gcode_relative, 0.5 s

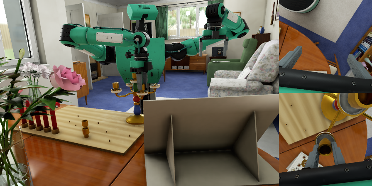R 546 49 222, 1 0 -100, -86 51 -1, 29. L 353 407 343, 0 0 -100, 0 100 0, 110. Base. Camera 1427 134 427, -96 -11 -26, -10 99 -5

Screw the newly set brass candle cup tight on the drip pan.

T1 G91 G1 X-0.5 Y0.3 Z-0.6 A0.0 B0.5 C-62.6 S17.1
